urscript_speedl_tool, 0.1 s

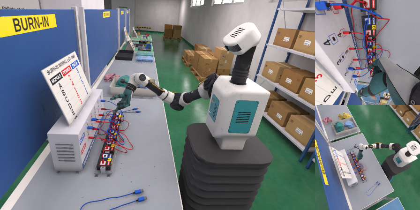R -224 527 1019, -61 8 -79, 13 99 1, 49, tips 14 4 126, 14 93 127, 6 44 74, -10 40 66, -21 39 59. Base. Camera 1619, 3 44 90, 100 -8 0

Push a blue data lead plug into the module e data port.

speedl(in_tool([0.000, 0.000, 0.000, 0.00, 0.00, 0.00]), a=5)
rq_move(64)
set_thumb([0.000, 0.000, 0.000])
set_index([0.000, 0.000, 0.000])
set_middle([0.000, 0.000, 0.000])
set_ring([0.000, 0.000, 0.000])
set_little([0.000, 0.000, 0.000])
set_base([0.000, 0.000, 0.00])
